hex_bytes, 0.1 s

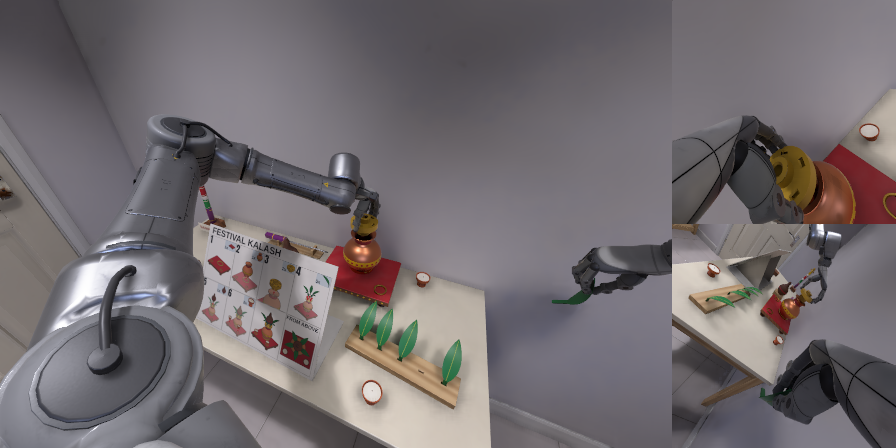R 595 461 413, 13 97 21, -84 -1 55, 0, tips 17 43 134, 25 56 134, 6 59 134, -11 55 132. L 93 450 681, -1 100 4, -58 2 -81, 79, tips 11 -3 134, 25 -97 136, 7 -99 135, -11 -93 132. Base. Head 38 34. Camera 1410, 0 56 83, 100 0 0

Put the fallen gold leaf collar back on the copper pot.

800800800800800800FFF80080080080080080080080080080080080080680284D800800800629800800800800800800800800800800800800800800800800800
